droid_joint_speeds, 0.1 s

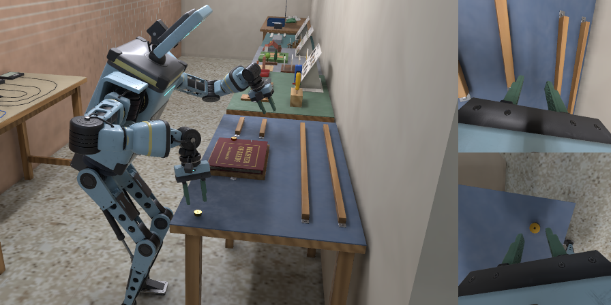R joints 98 94 -79 128 75 -79 -77, 375 -467 57, 17 -12 -98, -92 -38 -11, 44. L joints 74 50 -30 110 49 -103 -70, 563 360 129, 45 10 -89, 87 -24 42, 44. Torso joints 405. Base. Camera 640 -1756 778, -11 92 -39, 99 14 4

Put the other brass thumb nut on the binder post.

[-0.06, -0.30, 0.00, -0.56, 0.51, -0.19, -0.38, 0.60, 0.00, 0.01, 0.00, 0.00, 0.00, 0.00, 0.00, 0.60, 0.000, 0.000, 0.000, 0.00]
